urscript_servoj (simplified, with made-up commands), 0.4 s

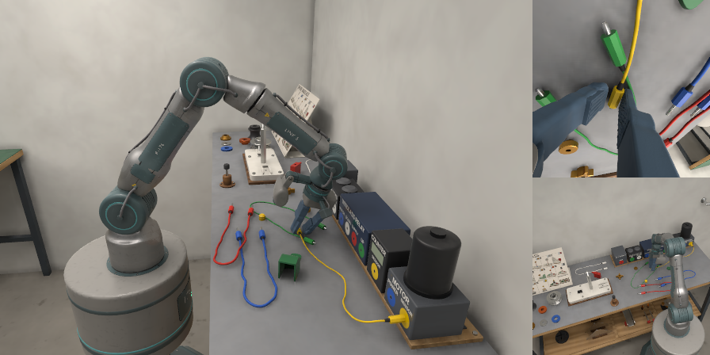R joints 0 29 99 11 72 -103, 499 47 17, -34 19 -92, -94 -16 31, 19. Torso joints 37. Base. Camera 425 -893 586, -2 92 -40, 100 2 0
servoj([-0.0020, 0.5059, 1.7355, 0.1984, 1.2528, -1.7982])
rq_move(200)
set_torso([0.037])
set_base([0.000, 0.000, 0.0000])

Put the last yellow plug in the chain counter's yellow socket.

servoj([0.0119, 0.5090, 1.7341, 0.1936, 1.2551, -1.8099])
rq_move(199)
set_base([0.000, 0.000, 0.0005])
